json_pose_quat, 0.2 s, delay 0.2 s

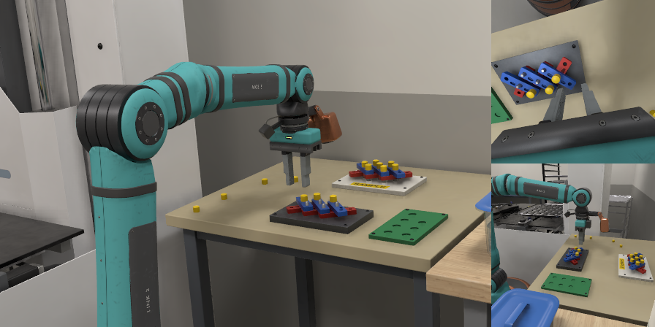R 647 161 77, 0 0 -100, -21 98 0, 32. Camera -495 -1001 549, 63 74 -25, 74 -66 -8
{"arm": {"position": [0.647, 0.161, 0.077], "rotation": [0.000, 0.105, -0.994, 0.002], "gripper": 0.032}}

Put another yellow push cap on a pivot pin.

{"arm": {"position": [0.700, 0.272, 0.079], "rotation": [0.001, 0.105, -0.994, 0.002], "gripper": 0.034}}
